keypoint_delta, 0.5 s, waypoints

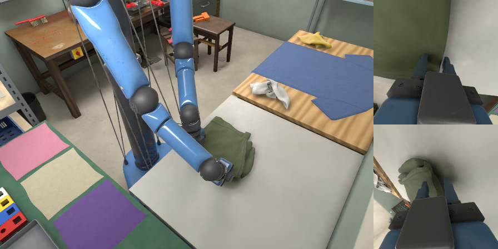R 140 863 544, 37 82 44, -52 58 -63, 40. L 20 868 652, 13 99 -11, -64 0 -77, 40. Base. Camera 1047, -2 72 69, 100 3 0

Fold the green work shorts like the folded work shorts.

R486443479500502498499501498 L502444500503499503498499496 B500500500
